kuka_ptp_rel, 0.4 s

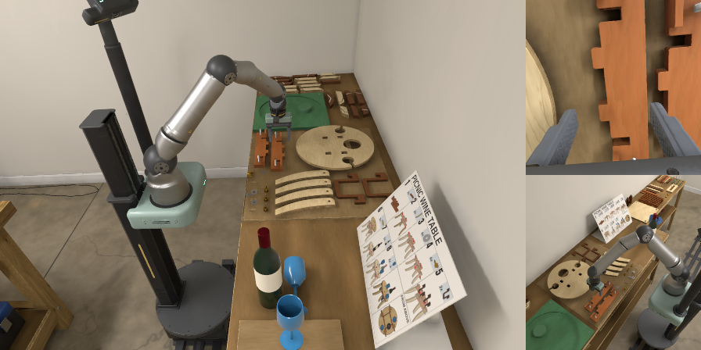R joints -19 40 30 96 -24 51 -31, 456 353 84, 0 0 -100, -100 -1 0, 70. Torso joints 540. Base. Camera 501 -976 929, -8 78 -62, 100 4 -8

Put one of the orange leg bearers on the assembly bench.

PTP_REL {A1 4.61, A2 -3.81, A3 0.30, A4 7.34, A5 0.83, A6 -3.89, A7 -2.74}
